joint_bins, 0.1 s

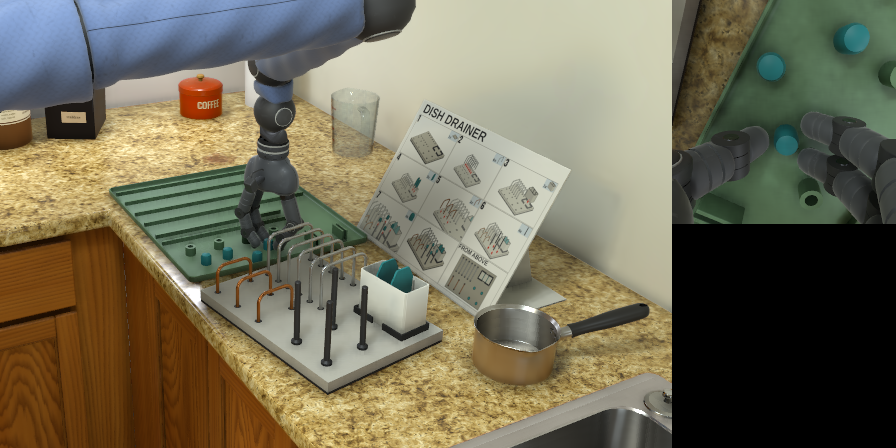R joints 98 29 -121 97 -61 4 63, 779 -143 28, 0 3 -100, -7 100 3, 23, tips 0 -23 176, 15 22 178, -15 22 178. Torso joints 843. Base. Camera -488 -1189 839, 74 52 -43, 59 -81 4

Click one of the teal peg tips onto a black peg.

128 128 128 128 128 128 128 24 128 130 128 128 126 128 128 126 128 128 128 128 128
